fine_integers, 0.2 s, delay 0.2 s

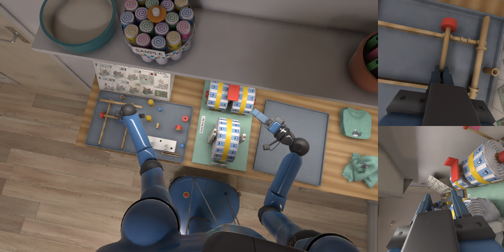R 543 -95 308, 57 78 -27, 13 -41 -90, 50. L 464 586 28, 0 42 -91, 100 1 0, 11. Base. Camera 208 147 1312, 22 4 -98, 19 -98 0
54329,-9458,30826,-18855,2580,-6862,4985,46442,58557,2763,-19732,-19900,-4352,1058,0,0,0

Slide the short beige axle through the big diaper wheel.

54325,-9460,30829,-18854,2581,-6861,4985,46436,58567,4412,-19730,-19913,-4376,47,-4,-9,-2
